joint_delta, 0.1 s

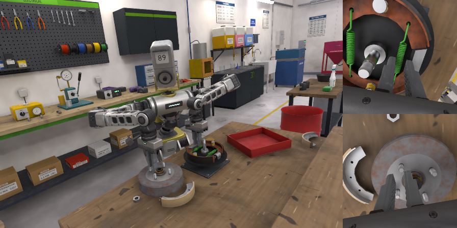R joints 106 55 -98 93 -81 94 -71, 472 -294 123, 1 0 -100, -94 -33 -1, 16. L joints 114 11 -105 98 112 -78 10, 385 -17 111, 0 0 -100, -95 -32 0, 16. Torso joints 305. Base. Camera 1226 -518 567, -88 39 -28, 43 90 -10

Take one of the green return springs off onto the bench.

R499500500501500499500500 L493497480505491522502500 T501 B500500500
